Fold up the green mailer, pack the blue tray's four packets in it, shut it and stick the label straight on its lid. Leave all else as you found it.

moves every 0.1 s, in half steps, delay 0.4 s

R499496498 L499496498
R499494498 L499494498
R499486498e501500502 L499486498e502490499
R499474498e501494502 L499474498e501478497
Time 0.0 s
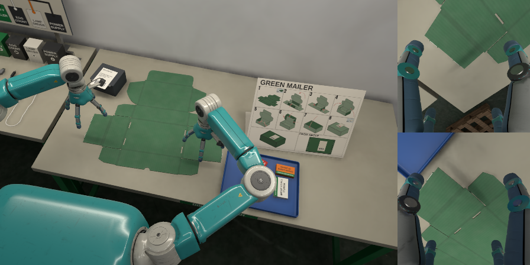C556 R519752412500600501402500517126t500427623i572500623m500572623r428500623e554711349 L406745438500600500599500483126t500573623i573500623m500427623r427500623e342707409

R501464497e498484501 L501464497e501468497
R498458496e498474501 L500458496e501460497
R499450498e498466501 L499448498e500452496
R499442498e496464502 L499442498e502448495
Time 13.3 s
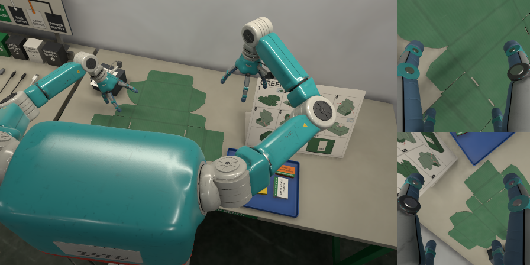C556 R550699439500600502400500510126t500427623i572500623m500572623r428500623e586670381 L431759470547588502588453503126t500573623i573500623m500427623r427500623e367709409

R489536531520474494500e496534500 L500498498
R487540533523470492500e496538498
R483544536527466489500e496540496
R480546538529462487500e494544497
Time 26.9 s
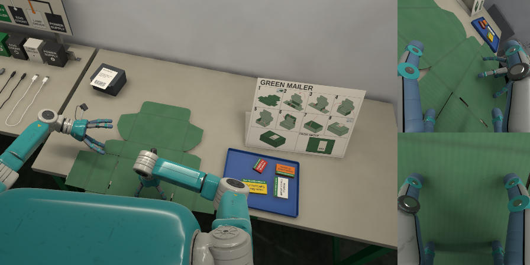C556 R472781383503599515563510423126t500427623i572500623m500573623r425500622e536724345 L424761421593536497536407499126t500573623i573500623m500426623r427500623e362723355

R502500500r504500501 L558498492500504500500
L556512492500504500500
Rr501500500 L552524492502504500500
L544538493502506500500
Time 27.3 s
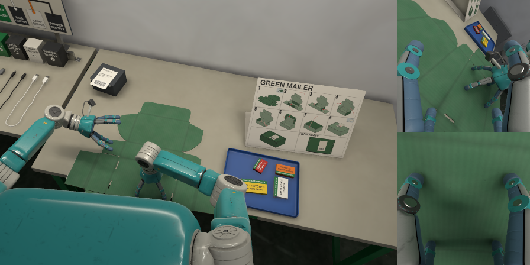C556 R472783384501600500563499422126t500427623i572500623m500573623r427500623e534723347 L434754420593535496535406499126t500573623i573500623m500427624r427500623e362723354

Rr499500500 L534546494500506500500
L522538496500504500500
Rr499500500
L502502498
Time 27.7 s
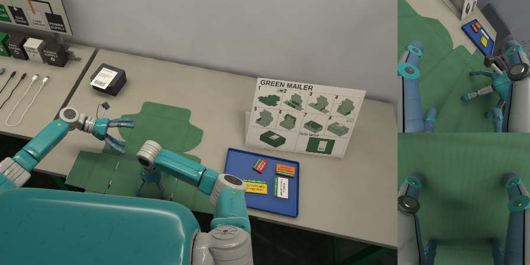C556 R472783384501600499563499423126t500427623i573500623m500572623r429500624e534723347 L445758419593535493535406497126t500573623i573500623m500427624r427500623e369724356

Rt500501501
Rr499500499
hold
Rr498500499
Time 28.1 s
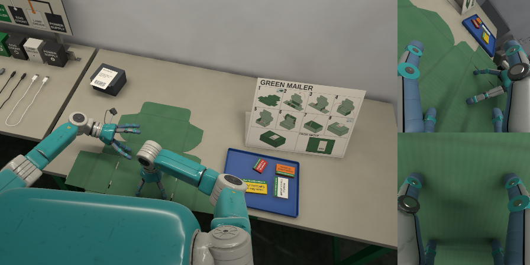C556 R472783384501600499563499423126t500427623i573500623m500572623r429500624e534723347 L449765418593535490535406496126t500573623i573500623m500427624r427500623e378723358

Rr499500500 L498498500
Rt500502500i501500500
hold
hold
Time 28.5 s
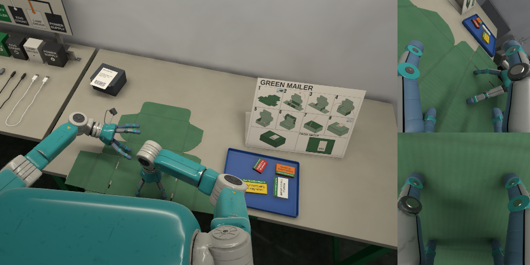C556 R472783384501600499563499423126t500427624i573500623m500572623r428500623e534723347 L449765418593535491535406496126t500573623i573500623m500427624r427500623e378723358

L490462501
L480426499
L473416490504502500500
L468424474508506497500e444506480
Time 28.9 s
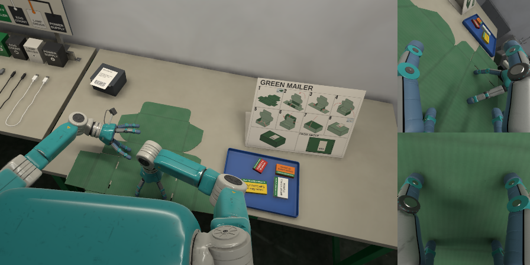C556 R472783384501600499563499423126t500427623i573500623m500572623r427500623e534723347 L449765418593535491535406496126t500573623i573500623m500427624r427500623e378723359

L462436451514510497500
Ri500500499 L457450431520512497500
L460468415522510494500
R502496498500502500500i500500499 L469484408522506494500
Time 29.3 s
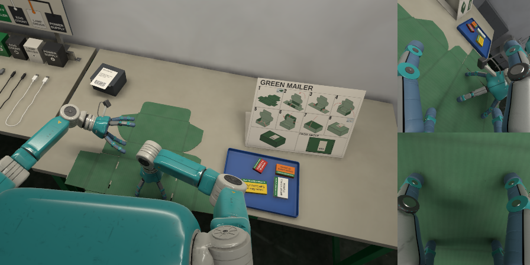C556 R472783384501600499563499423126t500427623i573500623m500572623r427500623e534723347 L445751417593535490535406494126t500573623i573500623m500427624r427500623e369723357

R504478494500510500500 L481502401524502492500
R506462496500518500500 L489514399524500492500
R502468526500514500500t500499500i500500501 L493518396524500492500
R496482558500506500500 L493520396526498492500
